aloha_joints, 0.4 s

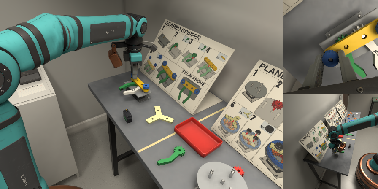R joints -17 0 101 0 79 -134, 624 178 87, 0 0 -100, -48 -88 0, 28. Camera 123 -422 568, 54 58 -61, 75 -66 3
[-0.305, -0.006, 1.771, 0.002, 1.374, -2.335, 0.26]

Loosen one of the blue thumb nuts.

[-0.305, -0.004, 1.768, 0.001, 1.377, -2.879, 0.17]
